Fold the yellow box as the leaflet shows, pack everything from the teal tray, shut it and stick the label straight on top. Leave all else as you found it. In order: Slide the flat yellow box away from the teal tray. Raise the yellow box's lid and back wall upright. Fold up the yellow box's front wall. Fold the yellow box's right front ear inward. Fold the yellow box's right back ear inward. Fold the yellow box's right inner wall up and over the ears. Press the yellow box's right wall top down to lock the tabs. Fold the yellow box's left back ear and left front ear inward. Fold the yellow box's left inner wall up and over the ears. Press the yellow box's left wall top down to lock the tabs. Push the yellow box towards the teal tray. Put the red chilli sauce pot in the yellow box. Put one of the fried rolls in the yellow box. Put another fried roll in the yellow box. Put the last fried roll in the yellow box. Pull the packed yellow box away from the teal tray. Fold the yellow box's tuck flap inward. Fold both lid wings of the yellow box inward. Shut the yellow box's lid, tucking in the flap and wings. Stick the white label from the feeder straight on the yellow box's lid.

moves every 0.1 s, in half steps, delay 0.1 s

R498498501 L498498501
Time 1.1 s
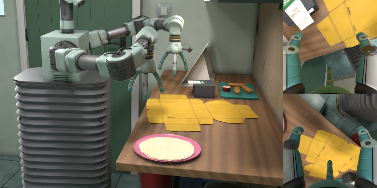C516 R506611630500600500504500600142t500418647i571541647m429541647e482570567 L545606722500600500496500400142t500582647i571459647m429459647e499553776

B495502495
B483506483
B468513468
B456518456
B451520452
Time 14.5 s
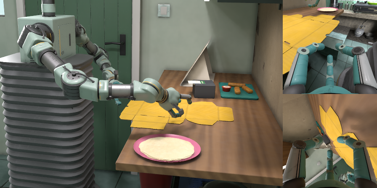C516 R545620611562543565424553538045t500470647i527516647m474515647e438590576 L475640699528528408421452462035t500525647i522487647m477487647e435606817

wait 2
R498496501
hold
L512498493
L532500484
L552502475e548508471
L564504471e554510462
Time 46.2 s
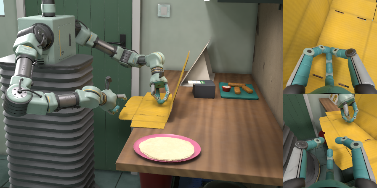C516 R474629647542533584570547447035t500475646i522512646m478513647e388602561 L527639677510579439421469447000t500506642i507498641m497495640e481601771

R481544592503518498500e511552535 Lt500506502i506494504m491496504
R500540581502522499500e503574554 L497522499501500502500t500505502m491496505
R510536575502524499500 L497520499i503496502
R512532565502524499500 Lt500495498i494503497m496498503
R510524542 Lt500483490i480511486m508504494
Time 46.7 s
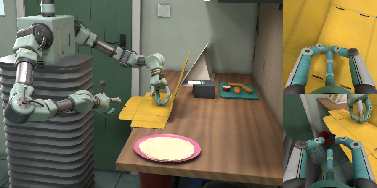C516 R469637664551531581565547441035t500475646i522512646m478513647e388614570 L527640678511579440421470447003t500512645i513493645m499499639e481601770

R507514521500512500500 Lt500474483i470517475m517510484
Lt500481488i478512484m510506491
Lt500488494i486508492m503503497
Lt500495498i495503498m496499502
Lt500501501i503499502m488495506
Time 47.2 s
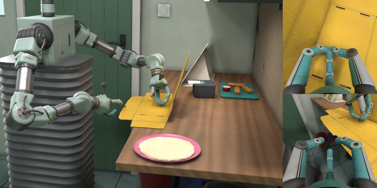C516 R471641670557531576560548436035t500475646i522512646m478513647e385624578 L527640678510579440421470447000t500510644i509495642m500499638e481601770

Lt500502501i504498502m487494507
Lm487494506
hold
Li500500501
Lt500490495i488507494m498500501
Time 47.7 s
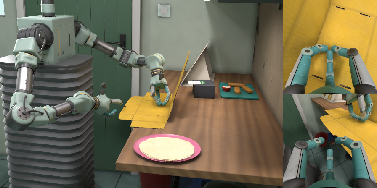C516 R471641670557531576560548436035t500475646i522512646m478513647e385624578 L527640678510579440421470447003t500513646i513493645m499500638e481601770

Lt500479488i476514483m510507492
Lt500474483i471517475m516510486
Lt500480488i478512484m510507492
Lt500487493i486508491m503503498
Lt500493497i494503497m495499502
Lt500499500i502499501m488495506
Lt500499500i502499501m487495506
hold
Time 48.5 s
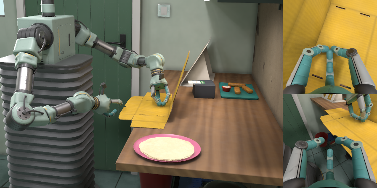C516 R471641670557531576560548436035t500475646i522512646m478513647e385624578 L527641678510579440421470447000t500511646i511494644m500500638e481601770

hold
Lt500498499
R502498499 Li499500500
R520496498
R541496495 Lm488496507
R561490493498500501500 Lt500497499
R568484491
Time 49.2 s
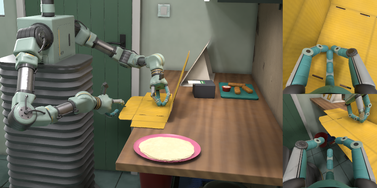C516 R474641669557531576560548436035t500475646i522512646m478513647e387624578 L527640678510579440421470447002t500512646i512493645m499500638e481601770

R556468493494500506500 Li499501500
R536452498489500509500 Lm489496506
R523438501485500511500
R522434501482500513500
R531434501482502513500 Li498500499
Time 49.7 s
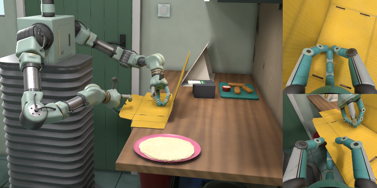C516 R483634668555538574558547433038t500475646i522512646m473515648e397622578 L527640678510579440421470447001t500512646i512494645m500500639e481601770

R539436501482502513500m508497498
R547442498485502511500m511496497 Li498501499
R554448497488500507500m513496497
R560458496m514496496
R563468494m515496496
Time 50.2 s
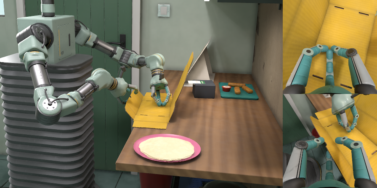C516 R490624668552549569554544428039t500475646i522512646m472514648e412617578 L527640677511579440420470447001t500512646i512493645m500499639e481601770

R565480493m515497496
R567492492
R566504490m512499497
R564514491
R555520492m508502498
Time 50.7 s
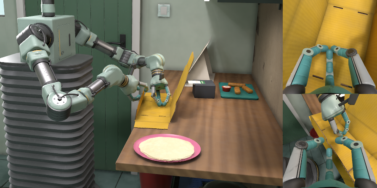C516 R502622666552550569554543428032t500475646i522512646m481509645e422613580 L527641677511579440420470447001t500512646i512493645m500499639e481601770

R544520493m505504499 Lm489497506
R529516495m503506500
Rm500507501
R508506498m498508502
Rm497508503
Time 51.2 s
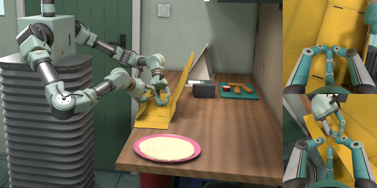C516 R509625665552550569554543428029t500475646i522512646m486509644e425613582 L527641677511579439420470447002t500512646i512493645m501499639e481601770

Rm495508503 Lm489496506
Rm494508503 Lm490496506
Rm493508503
Rm492508503
Rm492507503
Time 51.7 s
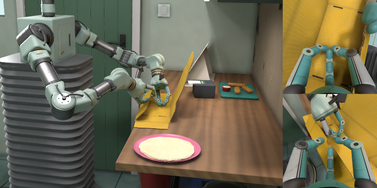C516 R509625665552550569554543428032t500475646i522512646m483512645e425613582 L527641677511579439420470447002t500512646i512493645m501499639e481602770

Rm491507503 Lt500497499
Rm491506503 Lm490496506
hold
R499504498m491506503 Lt500488494i486508492m500502500
R503504494501494502500 Lt500478487i474515482m512508490
R507506489501492502500m490505502 Lt500472481i468518473m518512482
R507506489500492500500 Lm518512482
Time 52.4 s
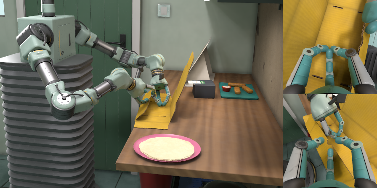C516 R510625665552550569555543428034t500475646i522512646m480513646e425613582 L527641677511579439420470447000t500510646i511494645m502499639e481602770

R507504492 Lt500473481
Rm493507502
Rm494508502
Rm495509502
hold
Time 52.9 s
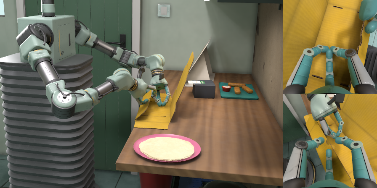C516 R510625664549550571557543430035t500475646i522512646m476510646e426611582 L527641677510579439420470447000t500509645i510494645m502499639e481602770

Rm496510502
hold
Rm497511502
hold
Rm498512502
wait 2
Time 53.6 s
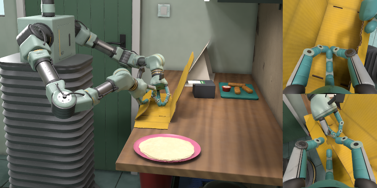C516 R510625664549550571557543430035t500475646i522512646m476512647e426611582 L527641677510579439420470447000t500509645i510494645m502499639e481602770

Rm499512502
hold
hold
Rm499511502
hold
Rm500511501
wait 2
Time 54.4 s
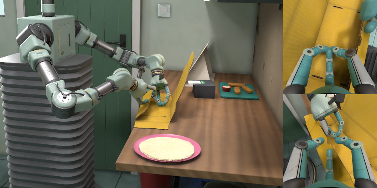C516 R510625664549550572557544430035t500475646i522512646m477512647e426611582 L527641677511579439420470447000t500509645i510494645m502499639e481602770

Rm500511501
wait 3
R498500497
R481490499
R457480501m500510500
R426478508
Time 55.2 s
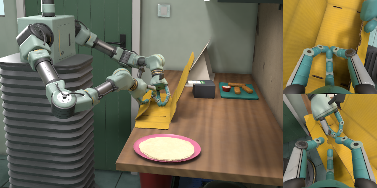C516 R510625664549550571557543430035t500475646i522512646m478515647e426611581 L527641677511579439420470447000t500509645i510494645m502499639e481602770

R401484508t500495500i505503500m495509499
R387502507t500486500i512507500m484509499
R383514497502500499500t500479500i519511500m475512498
R386512478506500499500t500482500m479504499
R389504455511502503500m490498500
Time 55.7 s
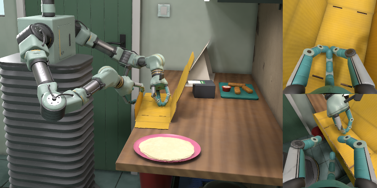C516 R493623665550550571557543430062t500463647i531518647m467528646e415612576 L527641677510579439420470447000t500509645i510494645m502499639e481602770

R403500435517510518500m499494501
R420506424524518537500
R443512424529524555500
R461518428530528566500
R472522431531530570500
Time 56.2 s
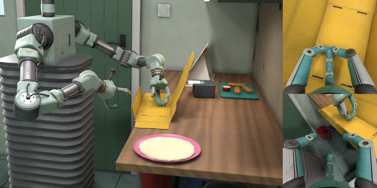C516 R475625654548549573545558432080t500452647i541524646m458525647e394607565 L527641677511579439420470447000t500509645i510494645m502499639e481602770

R476524433530532573500
R477524435529532571500
R479522438527530567500
R482518448523524556500
R486512460518518543500
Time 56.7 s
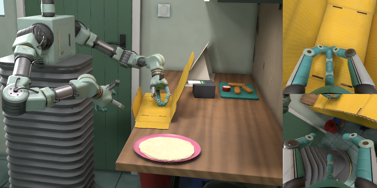C516 R470629641539554574498581442080t500452647i541524646m458525647e387600560 L527641677511579439420470447000t500509645i510494645m502499639e481602770

R491506475510510526500
R496502489505506513500
R498500497
hold
hold
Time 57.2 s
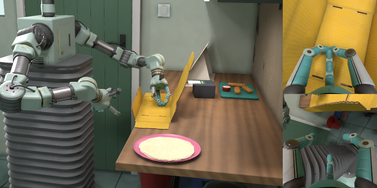C516 R468631635535556576477583449080t500452647i541524646m458525647e385598559 L527641677511579439420470447000t500509645i510494645m502499639e481602770

R527502503
R553504504
R586502506500498500500
R604498505
R612492507
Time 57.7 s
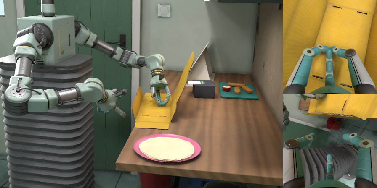C516 R476632635534555576477583449080t500452647i541524646m458525647e390601561 L527641677511579439420470447000t500509645i510494645m502499639e481602770

R611488513
R600484530
R589484551
R566484575i502500501
R541486592i503500501e568526551
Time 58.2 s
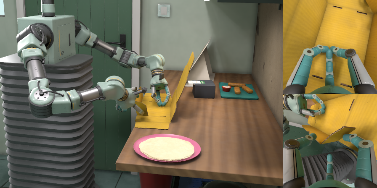C516 R496630640534556576477583449079t500452647i539524646m458525647e409606568 L527641677511579439420470447000t500509645i510494645m502499639e481602770

R507490602
R480496599i502499500
R463502584i501498500
R456506564
R464506541i499498500
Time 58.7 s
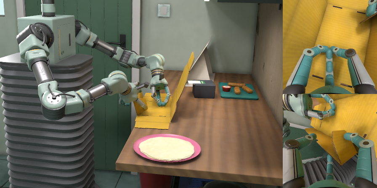C516 R496629657534556576477583449082t500452647i544525647m458525647e418610576 L527641677510579439420470447000t500509645i510494645m502499639e481602770

hold
Ri498499500
R497500499i497499499
R508498482
R518496460i497499499
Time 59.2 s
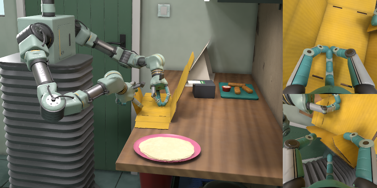C516 R493630661534556576477583449081t500452647i543523647m458525647e417613577 L527641677511579439420470447000t500509645i510494645m502499639e481602770

R526494432
R526494416i498500500
R523492411i498501501
R520486415i499501501
R523482406i501501501
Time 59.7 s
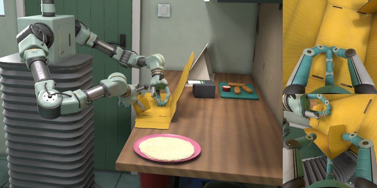C516 R497630648534556576477583449080t500452647i540523646m458525647e415609573 L527641677511579439420470447000t500509645i510494645m502499639e481602770

R527476395
R533474380
R541474378
R561482394
R586492416
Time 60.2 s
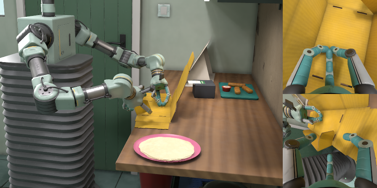C516 R503626627534556576477583449080t500452647i541524647m458525647e414601567 L527641677511579439420470447000t500509645i510494645m502499639e481602770

R610506446
R624516471
R621524498
R609530521
R577534539 Li470518474
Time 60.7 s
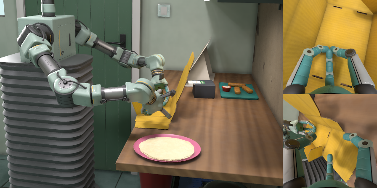C516 R524628618534555576478584450080t500452647i541524647m458525647e431596574 L527641677510579439420470447000t500509645i510494645m502499639e481602770

R547532549
R521522541
hold
hold
hold
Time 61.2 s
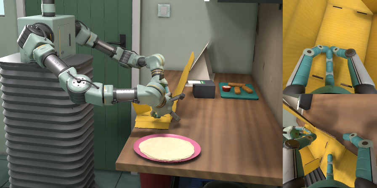C516 R532633625534556576477583449080t500452647i541524647m458525647e442597584 L527641677511579439420470447000t500509645i510494645m502499639e481602770

hold
R483496519
R465492536
R442486547e451532475
R425480550e439534470
R419476556 Le493514492
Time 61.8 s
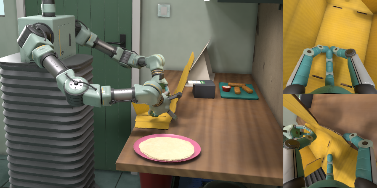C516 R529632629534556576477583449080t500452647i542524647m458525647e438599582 L527641677510579439420470447000t500509645i510494645m502499639e481602770

R423476567i499500499
R444478583
R468482594i497499499
R500488597m500499500
R526496594i496498500
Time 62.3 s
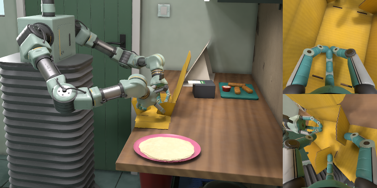C516 R516628642534556575477583449082t500452647i544525646m459525647e429604578 L527641677511579439420470447000t500509645i510494645m502499639e480602770

R543502579
R549508562i497498500
R539508540
hold
hold
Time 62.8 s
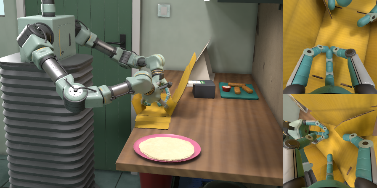C516 R523629656534556576477583449079t500452647i540524646m459524647e437606587 L527641677510579439420470447000t500509645i510494645m502499639e480602770

R497498499i501499501
R480496486i501500501
R463492471i502500501
R451486443
R452480419i502501500
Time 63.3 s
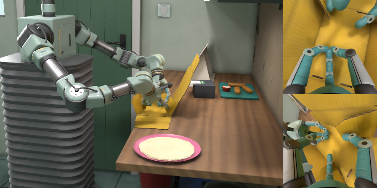C516 R522629656534556576477583449078t500452647i540523647m459524647e437606586 L527641677510579439420470448000t500509645i510494645m502499639e480602770

R469474398502502503500
R488468387503502505500m499501500
R515468385505508513500
R533468389508512518500
R540474406509514520500
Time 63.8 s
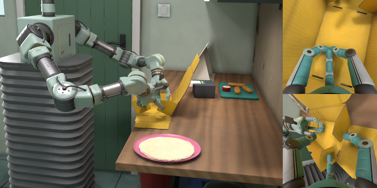C516 R517625637534556576475583450080t500452647i542524647m458524647e429601576 L527641677511579439420470447000t500509645i510494645m502499639e480602770

R540478424508514518500
R526484453
R514490476
hold
hold
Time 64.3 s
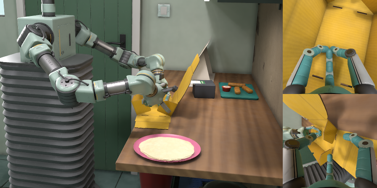C516 R523621623534556576462582457080t500452647i542524647m458524647e433595575 L527641677510579439420470447000t500509645i510494645m502499639e480602770

hold
R512510498497508511500
R524524493494516522500
R538542490491526533500
R541552488490528535500
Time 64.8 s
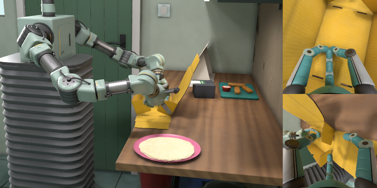C516 R526623622534559573455579457080t500452647i542524647m458524647e435594576 L527641677511579439420470447000t500509645i510494645m502499639e480602770

R533554490491524528500
R518550495
R497538499498508508500
R478526501499506503500e480526498
R466512501500510500500
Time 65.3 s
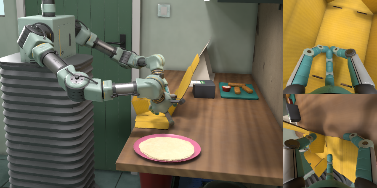C516 R530633621533567567439569461080t500452647i542524647m458524647e441593580 L527641677510579439420470447000t500509645i510494645m502499639e480602770

R460502502500514500500
R463494503500516500500
R465486504500514500500
R470476501496502498500i498504500
R473468497489488493500i497504500
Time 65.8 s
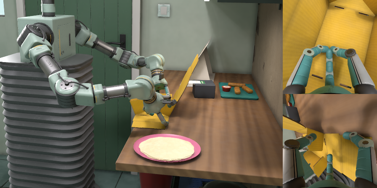C516 R524633621539567564436569466081t500452647i544522647m458524647e432598576 L527641677510579439420470448000t500509645i510494645m502500639e480602770

R466478492477466488500
R455492489468450484500i499500500
R447506489464440481500
R446512490464440481500
R458520492472452484500
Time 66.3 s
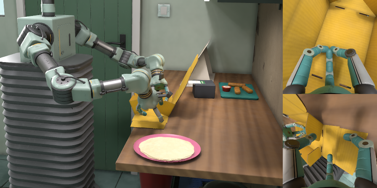C516 R516631619529574560454566441081t500452647i541525647m458524647e430593571 L527641677510579439420470448000t500509645i510494645m502500639e480602770

R469526495481468490500
R485532497
R493532500
R498524501
hold
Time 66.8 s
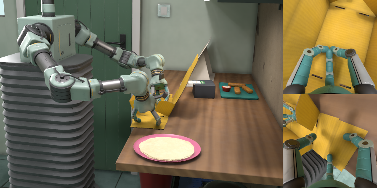C516 R511636617523579557470562427080t500452647i541523647m458523646e428591570 L527641677510579439420470448000t500509645i510494645m502499639e480602770

R500512504500500500500m501502500
Ri501503500
hold
Ri501504500m502504501
Rm502505501 L497510502
Ri501505501 L492492507
Rm502506501 L488472516501500502500
Ri501506501 L488450535505502504500
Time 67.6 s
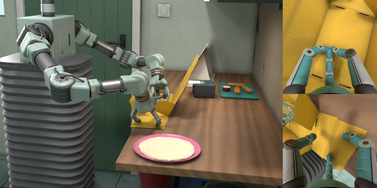C516 R511636617523579557470561427079t500452647i541522646m457522646e429591570 L526640677510579439420470447000t500509645i510494645m502499639e480602770

R499510505m503507501 L493434557509508504500t500474482
Ri502506502m504507502 L502442580517514506500
Ri503506502 L505460569516514507500
Ri503506501
Ri502507501m504507501
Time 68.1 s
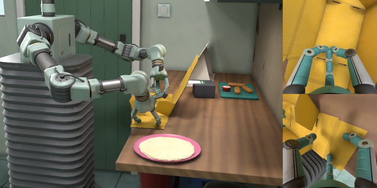C516 R511636617523579557470561427079t500452647i541523647m458523647e428591570 L526631688504584445418471450000t500508645i509494645m501499639e483593777

hold
Lt500480487i477515482m512509489
R500498500500500500500i503507500m504508500 Lt500487492i484511489m505506495
Lt500493496i492506495m497502500
Lt500500499i501501500m490497505
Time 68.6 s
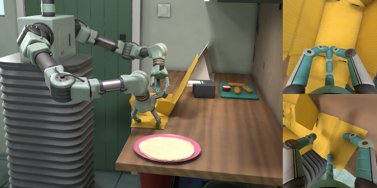C516 R511636618523579557470561427080t500452647i541524647m459524647e429591570 L526631690502584446418471451000t500509645i509494645m501499640e483591778

Lt500500499m490497504
hold
Rm502504500 Lt500497499i497502499m497501501
Ri503503500m501504500 Lt500486492i484509489m513509490
R497510499m501503500 L501498513503502501500t500477485i473516477m526515478
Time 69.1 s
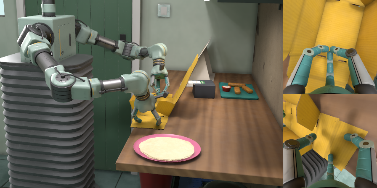C516 R511636618523579557470561427081t500452647i542526647m460526647e429591570 L526631690503584446418471451003t500508645i509495644m492496643e483591778

R497520499501502497500i502502500m500503500 L506496531508506502500t500477484i474515476m526515476
R497524499m500502500 L511490560517512506500t500484490i482511486m519511485
L517486587526518508500t500491494i490506493m511507492
Ri502504501m499504501 L521480605529522511500t500497498i497502498m504502498
Rm499506501 L523478616533524513500t500504501i505497502m496497502
